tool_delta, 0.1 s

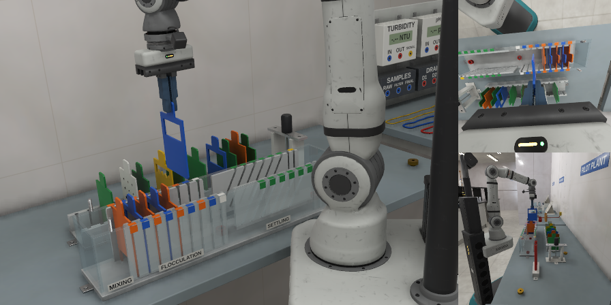R -143 286 1076, 0 100 0, -84 1 -55, 3. Base. Camera 1422, -2 35 94, 100 7 0

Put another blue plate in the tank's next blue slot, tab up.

R515516500499501500497 B500500500
